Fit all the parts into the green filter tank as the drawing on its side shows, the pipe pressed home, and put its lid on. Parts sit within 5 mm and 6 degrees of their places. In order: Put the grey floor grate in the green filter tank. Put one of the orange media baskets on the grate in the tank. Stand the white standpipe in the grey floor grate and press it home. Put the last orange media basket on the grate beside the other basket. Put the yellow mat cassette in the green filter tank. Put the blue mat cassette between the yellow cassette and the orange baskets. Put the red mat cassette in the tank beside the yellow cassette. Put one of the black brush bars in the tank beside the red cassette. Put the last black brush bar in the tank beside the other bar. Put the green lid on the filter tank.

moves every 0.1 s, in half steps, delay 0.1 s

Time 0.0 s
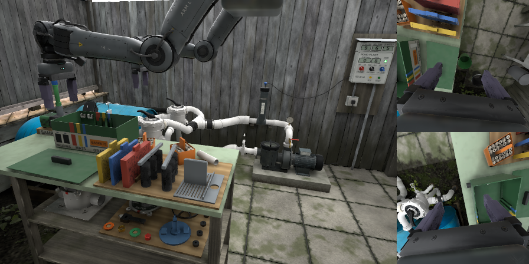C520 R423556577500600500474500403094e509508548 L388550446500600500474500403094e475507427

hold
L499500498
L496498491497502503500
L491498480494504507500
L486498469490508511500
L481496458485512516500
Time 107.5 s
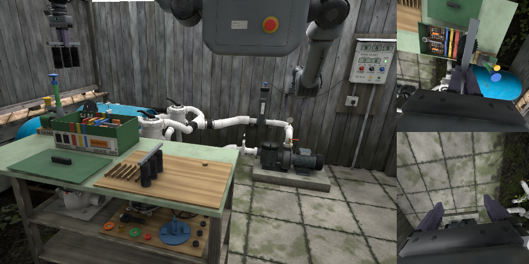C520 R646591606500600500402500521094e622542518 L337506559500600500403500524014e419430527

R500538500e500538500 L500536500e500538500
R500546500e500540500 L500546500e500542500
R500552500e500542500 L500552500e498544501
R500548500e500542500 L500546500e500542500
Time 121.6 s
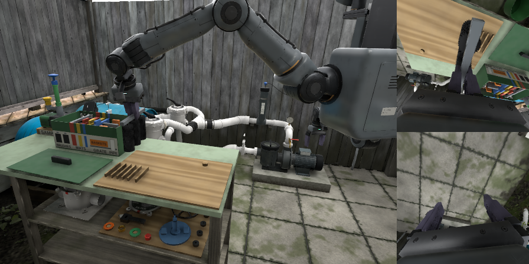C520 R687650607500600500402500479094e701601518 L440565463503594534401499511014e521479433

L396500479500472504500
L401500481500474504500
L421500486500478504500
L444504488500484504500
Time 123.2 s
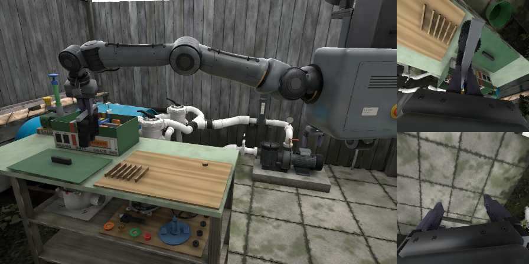C520 R681650603500600500401500485094e689601513 L395564470492594534401496489014e489509445

B507561466
B507565463
B507567462
B507568462
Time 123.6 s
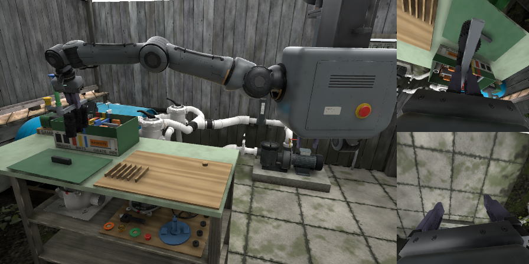C520 R670650596500600500400500495094e669601506 L371564495496594535400496499014e463509460

B507567463
B507565464
B507562465
B506558467
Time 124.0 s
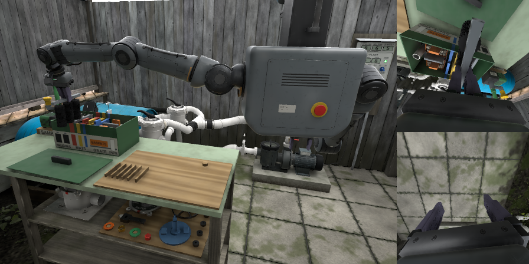C520 R657650591500600500400500507094e645601501 L348564524500594535401496511014e435509479

B506553470
B505546474
B504539478
B502531482
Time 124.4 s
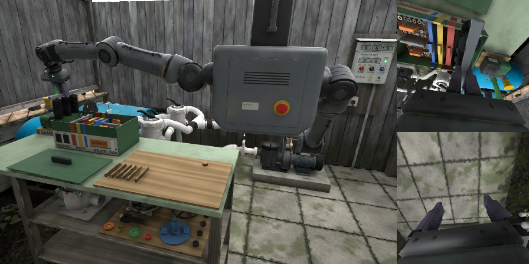C520 R646650587500600500401500516094e626601499 L333564550503594535402496520014e415509497

B502522487
B501513493
hold
hold
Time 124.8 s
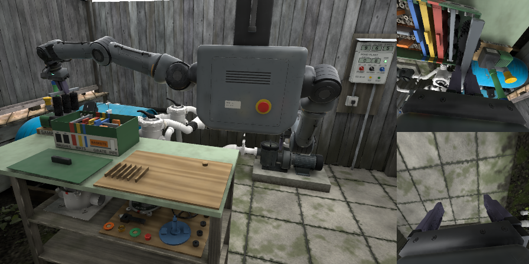C520 R641650586500600500402500520094e618601499 L327564561504594535403496524014e407509505

hold
hold
hold
hold
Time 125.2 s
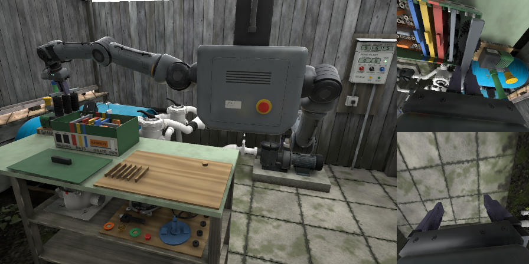C520 R642650586500600500402500520094e618601499 L327564561504594535403496524014e407509505

hold
L504500509502500504500
L508502514502502505500
L508506512502502505500
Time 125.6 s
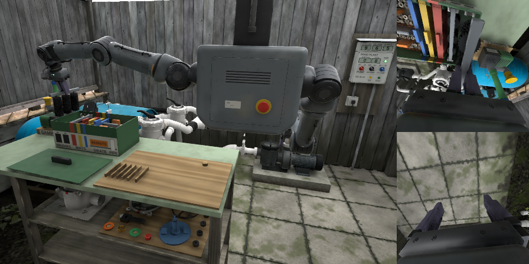C520 R642650586500600500402500520094e618601499 L327564562503594535403494524014e407507505

L506514508
hold
hold
hold
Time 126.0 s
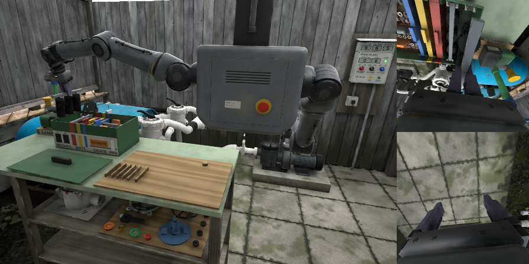C520 R642650586500600500402500520094e618601499 L329566564501593536403492525014e408503504

L500516500498500501500
L500534500
L500554500
L500564500
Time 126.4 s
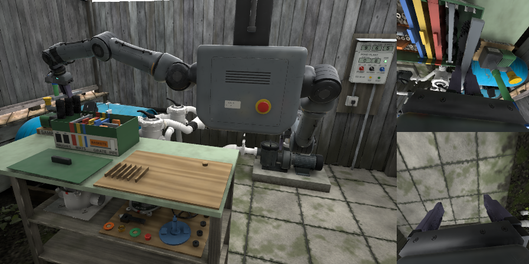C520 R641650586500600500402500520094e618601499 L329570564501594535404492525014e408505504

L500572500
L499570503
L496564502
L495556502
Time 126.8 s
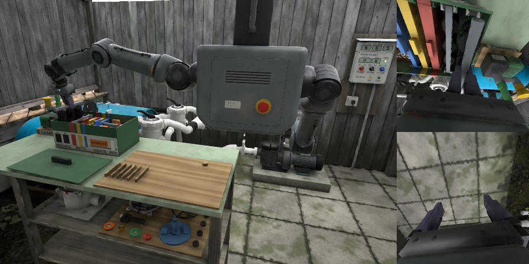C520 R641650586500600500402500520094e618601499 L329585564501594535404492525014e406512505

L493546503
L492538502
L494532501
L494530501
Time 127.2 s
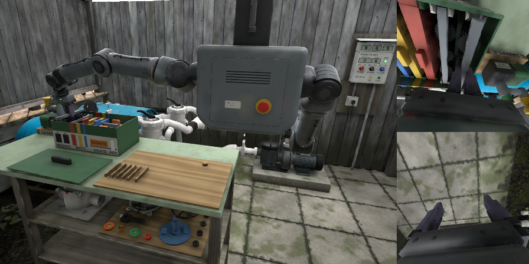C520 R642650586500600500402500520094e618601499 L328596564502594535403493525014e405521507

L495526502
L496524502
L496516502
L498506501501500502500
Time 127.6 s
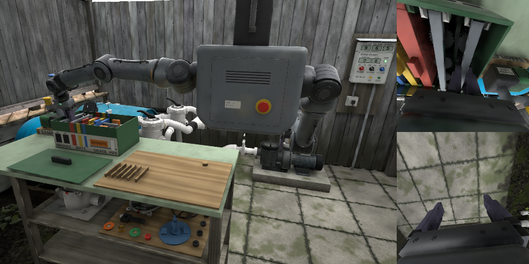C520 R642650586500600500402500520094e618601499 L327602564502594535403492525014e405526507

hold
hold
L498500501501500502510
L498500501501500502506
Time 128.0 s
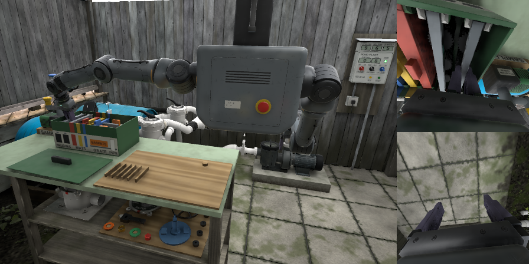C520 R641650586500600500402500520094e618601499 L327603564501594535403492525014e405526507

hold
hold
L498498501500500500500
L501480502
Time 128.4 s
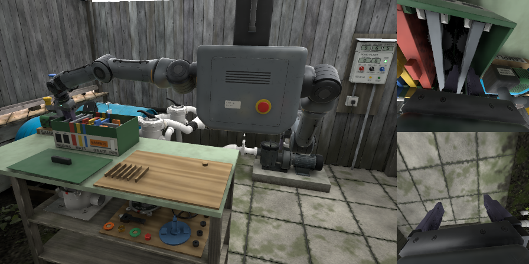C520 R641650586500600500402500520094e618601499 L327603564501594535404491525024e405526507

L502462499
L502448495502500499500
L504444485
L506444480499502498525
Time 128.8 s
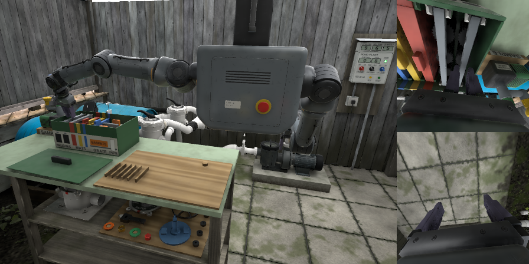C520 R641650586500600500402500520094e618601499 L328596564501593536403492525020e405520506

L507458473497512499500
L510478469498526501500e497490484
L514492463499532498500
L518496457497534499500
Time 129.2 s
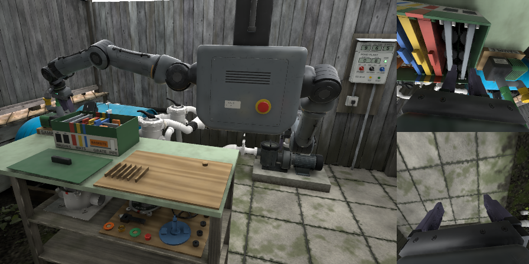C520 R641650586500600500402500520094e618601499 L329587559505594535406492534037e405512502

L518498452499536498500
L518500448499536498500
L519502445497536499500
L518500443497536499500
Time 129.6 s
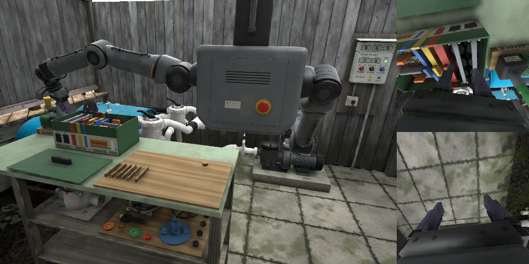C520 R641650586500600500402500520094e618602499 L333586548515594531419493558045e404511497

L518500443499536498500
L518500443499536498500
L518500443497536499500
L516500444497534499500
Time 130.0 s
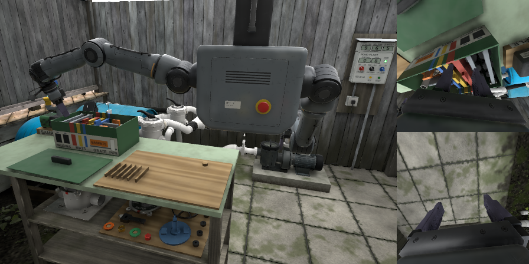C520 R641650586500600500402500520094e618602499 L337586535523594525438495578045e404509492

L516500444497534499500
L518500443497536499500
L516500444497536499500
L516500444497534499500
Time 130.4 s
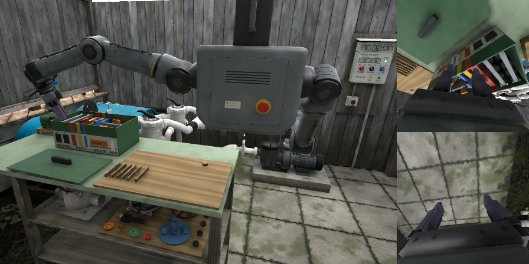C520 R641650586500600500402500520094e618602499 L340586523529594516461496592045e404507489

L518500443499534498500
L515500442499536498500e501494493
L514502445497536499500e499500498
L512502450497536499500
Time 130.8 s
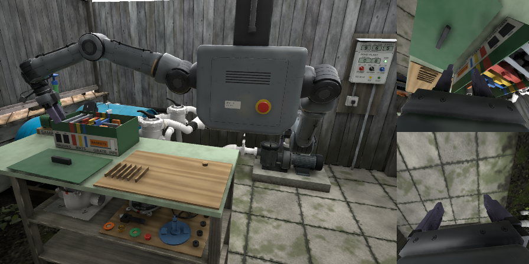C520 R641650586500600500402500520094e618601499 L344586510533594507487497599045e405505487

L511506457497536499500
L511510462497536499500
L509512467499534498500
L508520465499530498500
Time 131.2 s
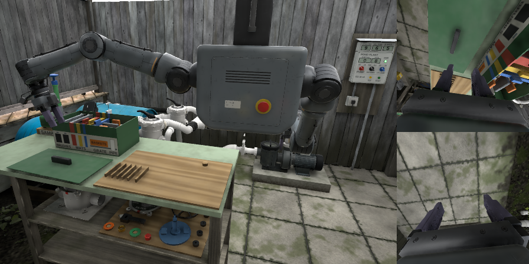C520 R641650586500600500402500520094e618601499 L347588500534594496515499599045e405505488

L511548462498518501500
L512576459
L510592473
L502592490
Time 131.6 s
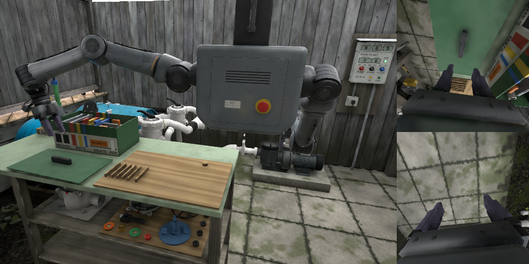C520 R641650586500600500402500520094e618601499 L349598492533594490529500596045e404509492

L499572498500500500500
L498550501
L498526501
hold
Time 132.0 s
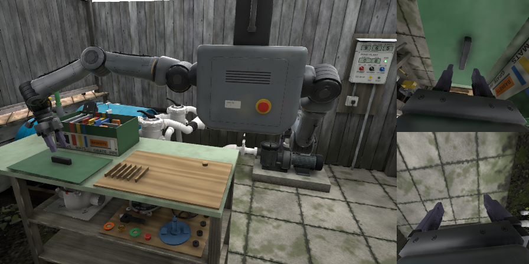C520 R642650586500600500402500520094e618601499 L349614491533594490529500596045e402519492

hold
hold
L500516500
L500532500
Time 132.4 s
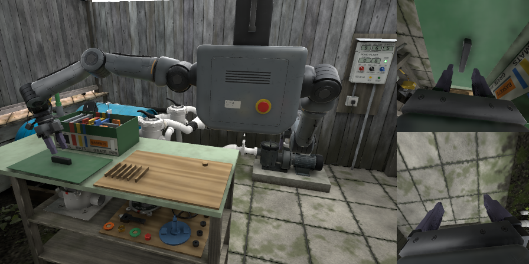C520 R641650586500600500402500520094e618601499 L349615491533594490529500596045e402520493

L502542499
L499544498500500500466
L497544499
L498536501
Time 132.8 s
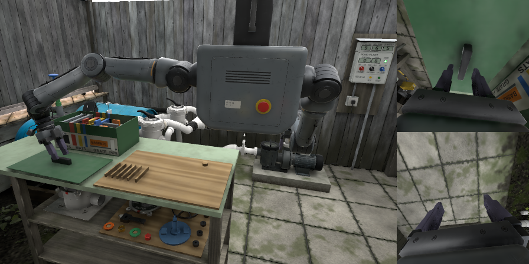C520 R641650586500600500402500520094e618601499 L349623491533594490529500596045e401525492

L500520500
hold
hold
hold
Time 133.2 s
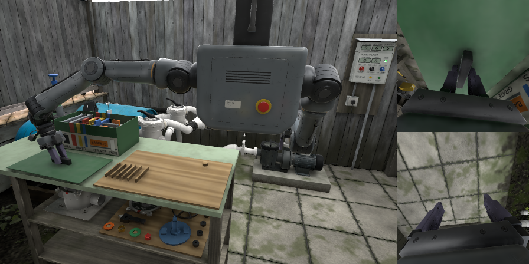C520 R642650586500600500402500520094e618601499 L349628491533594490529500596022e401528492

hold
hold
hold
hold
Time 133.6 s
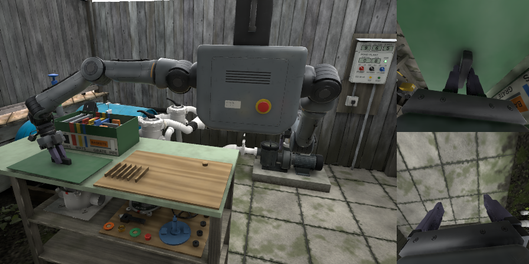C520 R642650586500600500402500520094e618601499 L349628491533594490529500596021e401528492

L497498499
hold
L499498498
hold
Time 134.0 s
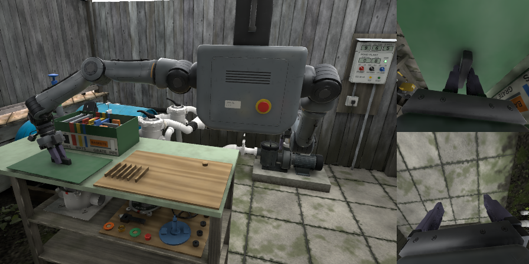C520 R642650586500600500402500520094e618601499 L349628491533594490529500596021e401527492

hold
hold
hold
hold
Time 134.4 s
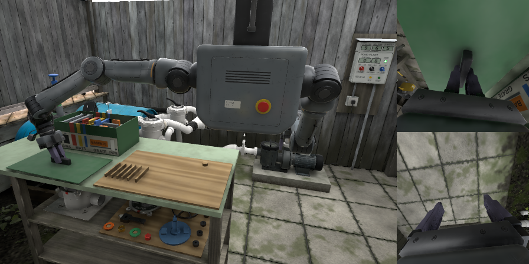C520 R641650586500600500402500520094e618601499 L349628490533594490529500596018e401527492

L500480500
L497456499
L495426498e505444502
L496404500
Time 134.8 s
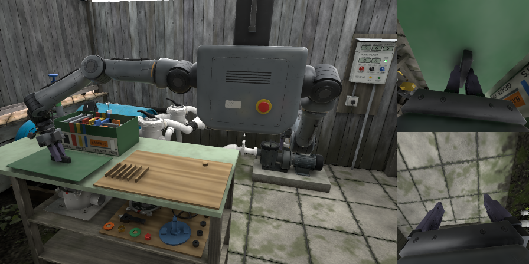C520 R642650586500600500402500520094e618601499 L349624490533594490529500596018e401525492

L497392503
L501394511
L506400523
L510408542
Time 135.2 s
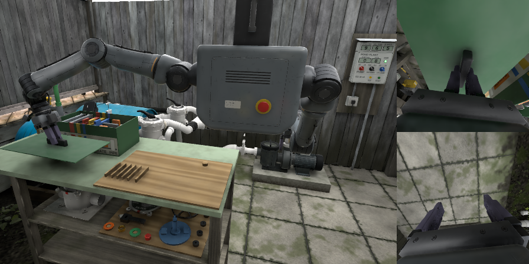C520 R642650586500600500402500520094e618601499 L349602491533594490529500596018e404509493

L517426565
L522446582500498500500
L525470594
L528486599
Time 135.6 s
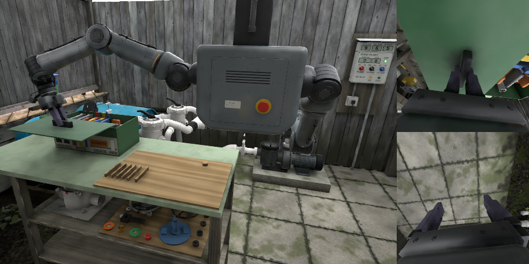C520 R641650586500600500402500520094e618601499 L353586504533594490528500596018e409497498

L526494600502498499500
L526498600e510506535
L526498600
L526496600500498500500
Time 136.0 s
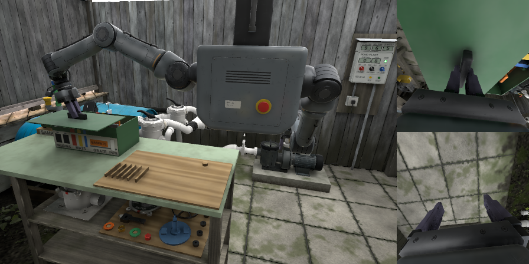C520 R642650586500600500402500520094e618601499 L359585526533594491526500596018e412496506

L525496598
L523498588
L517506565
L509512540
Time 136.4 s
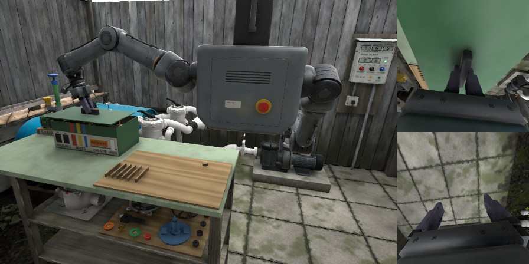C520 R642650586500600500402500520094e618601499 L365585547533594491526500597018e414498514

L504508518
L500502504500498500500
L498498501
hold
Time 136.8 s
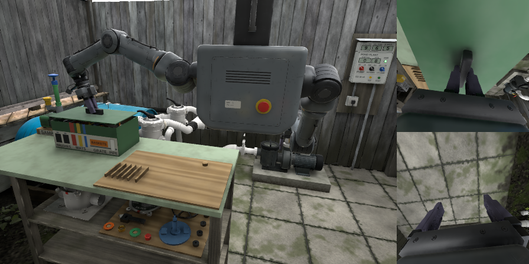C520 R642650586500600500402500520094e618601499 L366587553533594491525500597018e414500516

L500498500
L502504499
L503512501
L503514501
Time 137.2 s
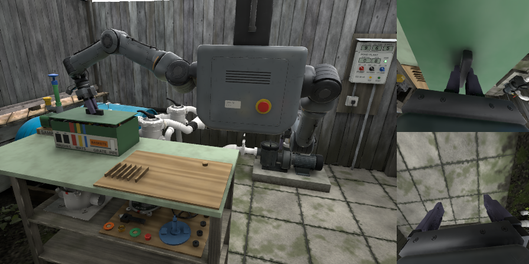C520 R642650586500600500402500520094e618601499 L366588553533594491525500597018e414500516

L500512500
L498510501502500499500
L498510501
hold
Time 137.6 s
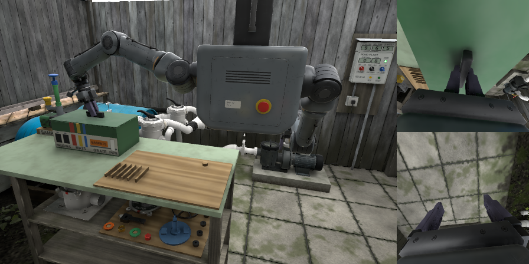C520 R642650586500600500402500520094e618601499 L367591553534594492525499597018e414502517

hold
hold
hold
hold
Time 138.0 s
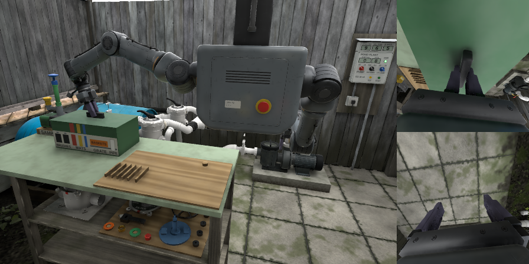C520 R642650586500600500402500520094e618601499 L367592553533594492525500597018e414502517

hold
hold
hold
hold
hold
L500500500500500500513
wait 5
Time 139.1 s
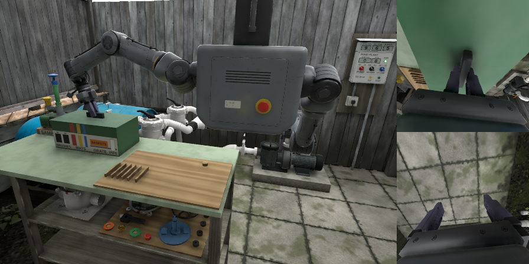C520 R641650586500600500402500520094e618601499 L367592553533594492525500597026e414502517

L500496500500500500513
L500484500
L500466500
L499446498
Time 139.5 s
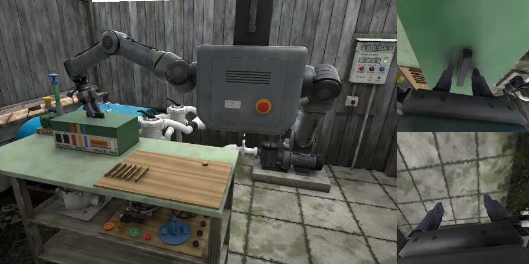C520 R642650586500600500402500520094e618601499 L367590553533594492525500597044e414501517

L504430498
L514422496
L525420493499500498506
L539428489
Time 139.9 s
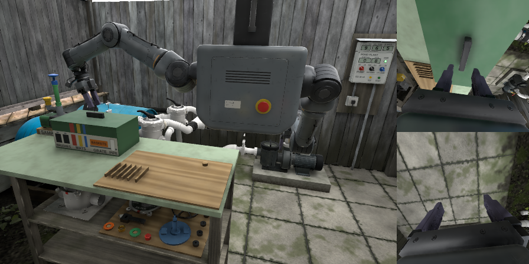C520 R641650586500600500402500520094e618601499 L368576552533594492525499597044e417492514

L547444487
L542460490500500500500
L530474493
L515486495
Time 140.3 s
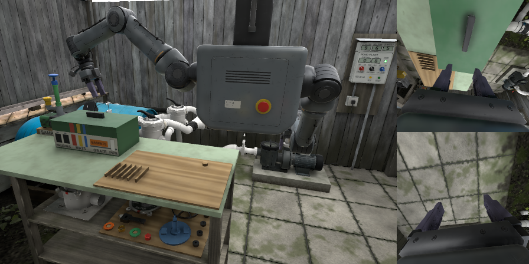C520 R641650586500600500402500520094e618601499 L377563550533594492525499597050e425479512

L505496498
hold
hold
hold
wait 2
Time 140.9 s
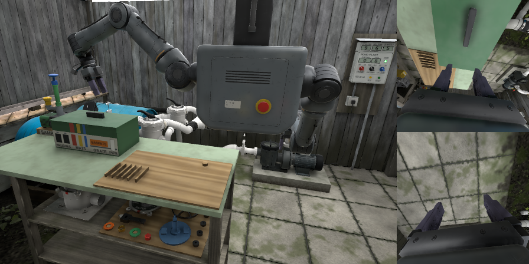C520 R641650586500600500402500520094e618601499 L379562549533594492525499597050e427477511

L499502503
hold
hold
hold
hold
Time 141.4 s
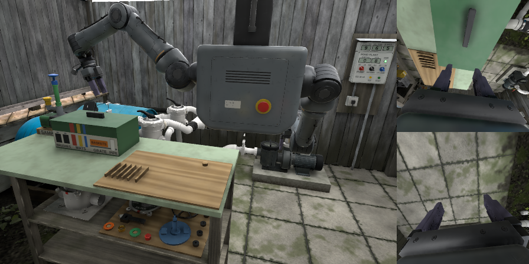C520 R641650586500600500402500520094e618601499 L379562550533594492525499597050e427477512

hold
hold
hold
hold
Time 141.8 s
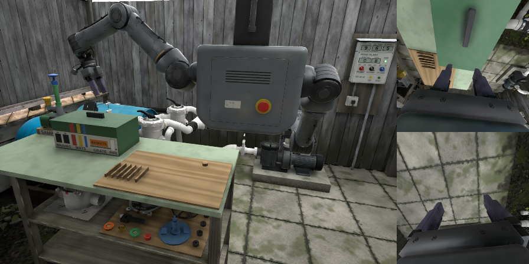C520 R641650586500600500402500520094e618601499 L379562550533594492525499597050e427477512

hold
hold
hold
hold
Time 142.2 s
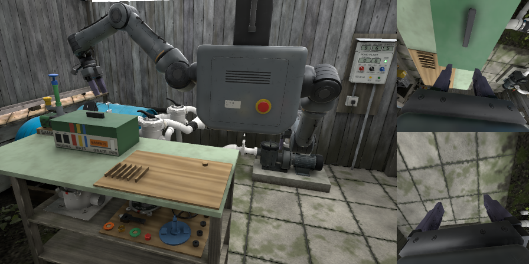C520 R641650586500600500402500520094e618601499 L379562550533594492525499597050e427477512

done
